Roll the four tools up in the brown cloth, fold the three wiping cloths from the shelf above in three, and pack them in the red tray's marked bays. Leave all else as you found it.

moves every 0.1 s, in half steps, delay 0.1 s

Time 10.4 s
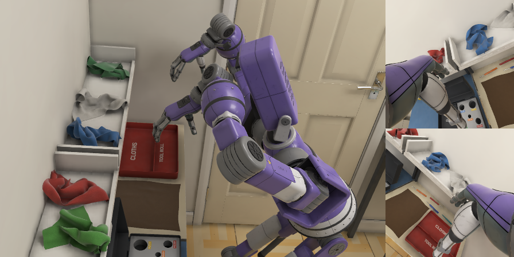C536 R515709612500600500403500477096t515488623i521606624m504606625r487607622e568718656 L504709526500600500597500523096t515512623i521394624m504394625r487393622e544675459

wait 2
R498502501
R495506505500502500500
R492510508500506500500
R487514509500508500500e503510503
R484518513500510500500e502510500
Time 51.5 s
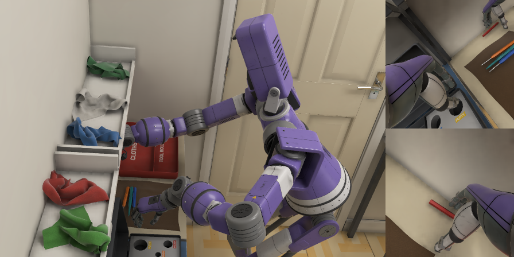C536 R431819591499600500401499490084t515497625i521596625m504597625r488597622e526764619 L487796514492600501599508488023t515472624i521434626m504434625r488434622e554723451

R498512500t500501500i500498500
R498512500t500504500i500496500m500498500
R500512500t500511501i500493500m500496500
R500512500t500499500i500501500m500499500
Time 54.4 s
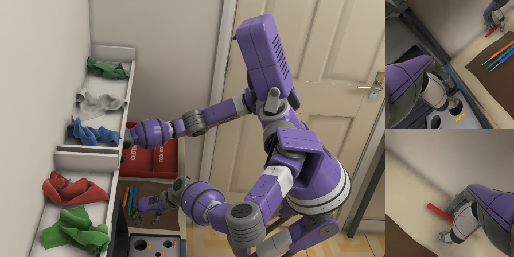C536 R431822590499600500401499490042t515516625i521574625m504572626r488577622e526764617 L487796514492600501599508488023t515472624i521434626m504434625r488434622e554723451

Rt500505500i500495500m500494500r500494500
Rt500505500i500495500m500494500r500494500
Rt500505500i500495500m500494500r500494500
Rt500505500i500495500m500494500r500494500
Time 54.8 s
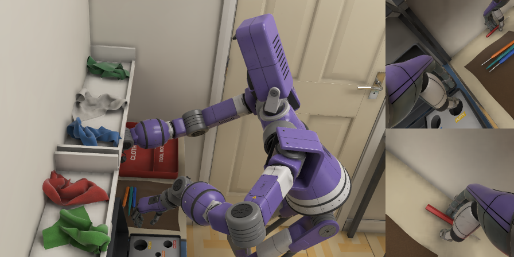C536 R431822590499600500401499490030t515521625i521568625m504565626r488570622e526764617 L487796514492600501599508488023t515472624i521434626m504434625r488434622e554723451

Rt500505500i500495500m500494500r499494500
Rt500506500i500495500m500494500r499494500
Rt500506500i500495500m500494500r500494500
Rt499506500i500495500m500494500r500494500
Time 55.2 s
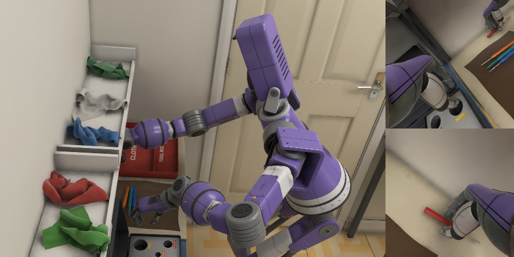C536 R431822590499600500401499490018t516527625i521562626m504558626r487562622e526764617 L487796514492600501599508488023t515472624i521434626m504434625r488434622e554723451

Rt499506500i500494500m500494500r500494500
Rt500501499i500494500m500499499r500494500
Ri500494500r500494499
R500504500t500506498i500499499m500496498r500494499
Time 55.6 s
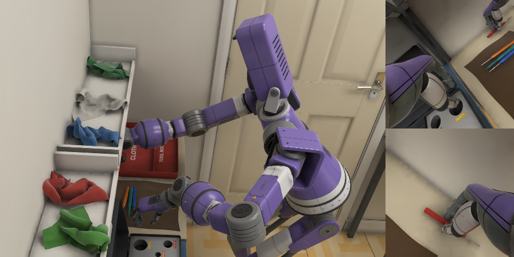C536 R431822590499600500401499490010t515530625i521556626m504554627r487555622e526764617 L487796514492600501599508488023t515472624i521434626m504434625r488434622e554723451

Rt500512498i500497498m500495499r500494500
Rt501517496i500495497m500494498r500497500
Rt501518495i500493497r501498499
Rr501496498
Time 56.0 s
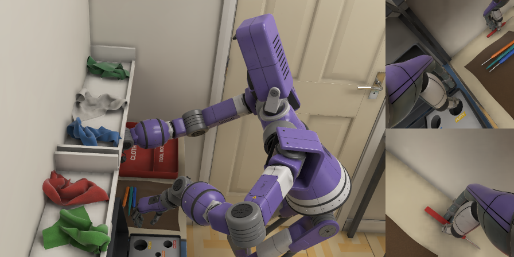C536 R431822590499600500401499490008t516531625i521555625m504553626r487550622e526764617 L487796514492600501599508488023t515472624i521434626m504434625r488434622e554723451

Rt500516495r501497499
Rr500498499
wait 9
Rt499516495i499492497r501497499
hold
hold
hold
hold
R502502500
hold
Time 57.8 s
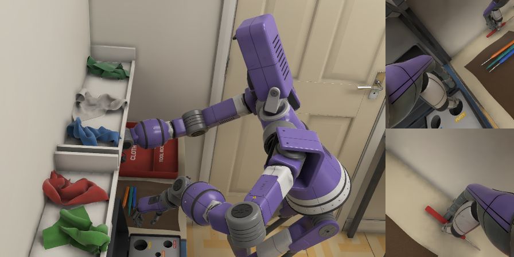C536 R431822590499600500401499490007t516532625i521555625m503553626r487550622e526764617 L487796514492600501599508488023t515472624i521434626m504434625r488434622e554723451

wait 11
Rt498516495m501495498r501496498
hold
hold
R500492498
R503482497499502498500
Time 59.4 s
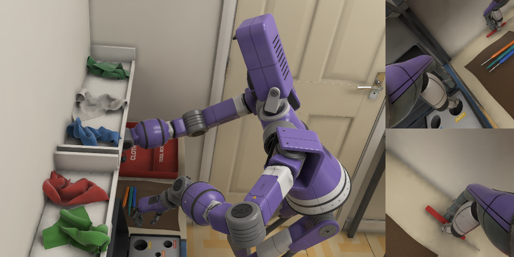C536 R431822590499600500401499490007t516532625i521555625m504553626r488549621e526764618 L487796514492600501599508488023t515472624i521434626m504434625r488434622e554723451

R508472485
R513470474r500499499
R519474459
R521478450
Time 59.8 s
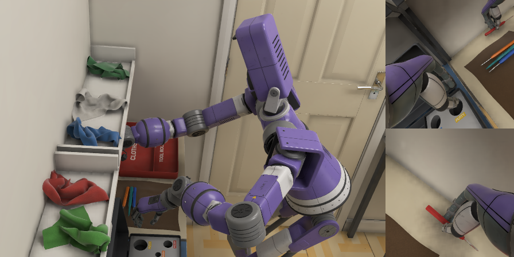C536 R433818588500600500400500491007t515532625i521555625m504553626r488547621e526765618 L487796514492600501599508488023t515472624i521434626m504434625r488434622e554723451

R523480444500498500500
R525482444
R534488449
R541494453502500499500
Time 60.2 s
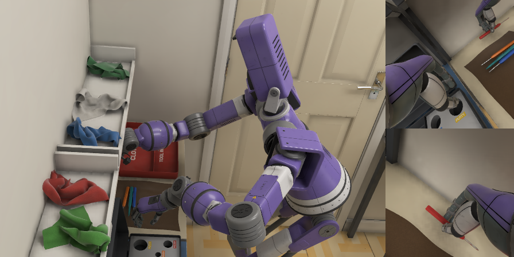C536 R437813577500600500401500490007t515532625i521555625m504553626r488548620e528767616 L487796514492600501599508488023t515472624i521434626m504434625r488434622e554723451

R546496458
R548498457
R548498459502500500500r501500500
R549498461
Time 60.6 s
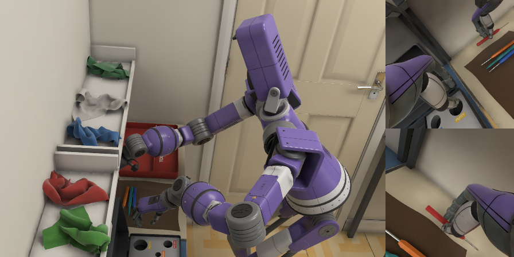C536 R446812568500600501401500490007t515532625i521555625m504553626r488548620e532772614 L487796514492600501599508488023t515472624i521434626m504434625r488434622e554723451

R550502465504500499500
R551506470
R548512475e518518503
R541514484502500500500
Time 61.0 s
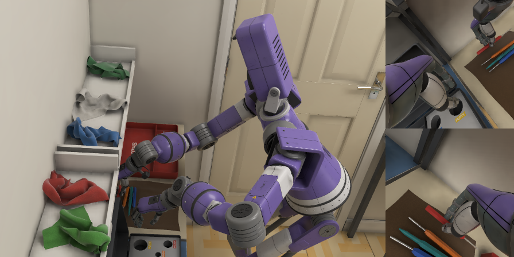C536 R456813560500600503401500490007t515532625i521555625m504553626r489549621e536777612 L487796514492600501599508488023t515472624i521434626m504434625r488434622e554723451

R531512493
R522508495
R511504497500500498500
R504502499r499500500
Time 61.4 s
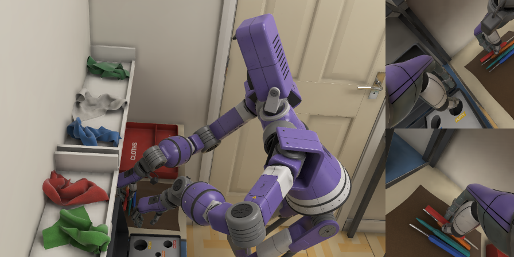C536 R463815558499600504401500490007t515532625i521555625m504553626r489549621e539780613 L487796514492600501599508488023t515472624i521434626m504434625r488434622e554723451

hold
hold
R500506500
R500514500
